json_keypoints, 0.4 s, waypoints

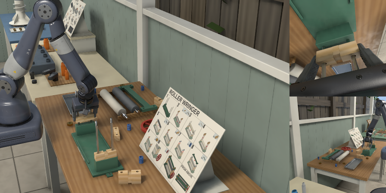R 365 -38 99, 1 44 -90, -100 1 0, 85. Base. Camera -2 -1599 898, 36 84 -41, 92 -40 -1
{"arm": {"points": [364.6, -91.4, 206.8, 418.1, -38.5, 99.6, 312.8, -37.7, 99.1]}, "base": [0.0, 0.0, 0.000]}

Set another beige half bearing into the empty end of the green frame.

{"arm": {"points": [363.8, -91.1, 187.7, 412.5, -38.3, 80.3, 316.8, -37.6, 79.9]}, "base": [0.1, -0.1, 0.000]}
